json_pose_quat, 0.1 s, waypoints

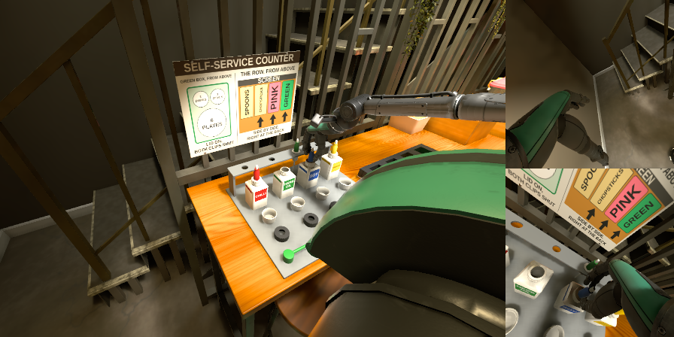R 358 -634 137, 1 0 -100, 93 -37 1, 24, tips 14 27 125, 24 66 126, 7 66 126, -10 40 61, -22 40 55. L 326 375 537, 0 0 -100, -100 0 0, 96, tips 15 12 123, 21 -106 124, 4 -106 125, -13 -107 122, -28 -104 102. Base. Head -45 36. Camera 67 -62 524, 57 -57 -59, -71 -71 1
{"right": {"position": [0.358, -0.634, 0.137], "rotation": [0.005, 0.827, 0.562, 0.004], "gripper": 0.024, "thumb": [0.014, 0.027, 0.125], "index": [0.024, 0.066, 0.126], "middle": [0.007, 0.066, 0.126], "ring": [-0.010, 0.040, 0.061], "little": [-0.022, 0.040, 0.055]}, "left": {"position": [0.326, 0.375, 0.537], "rotation": [0.001, 0.707, -0.708, -0.001], "gripper": 0.096, "thumb": [0.015, 0.012, 0.123], "index": [0.021, -0.106, 0.124], "middle": [0.004, -0.106, 0.125], "ring": [-0.013, -0.107, 0.122], "little": [-0.028, -0.104, 0.102]}, "base": [0.000, 0.000, 0.000], "head": [-0.785, 0.627]}

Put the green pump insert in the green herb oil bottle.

{"right": {"position": [0.362, -0.636, 0.163], "gripper": 0.029, "thumb": [0.015, 0.024, 0.125], "index": [0.024, 0.069, 0.125], "middle": [0.007, 0.069, 0.126], "ring": [-0.010, 0.040, 0.062], "little": [-0.021, 0.039, 0.058]}, "left": {"rotation": [0.000, 0.707, -0.707, 0.000]}, "base": [0.000, 0.000, -0.001], "head": [-0.781, 0.625]}
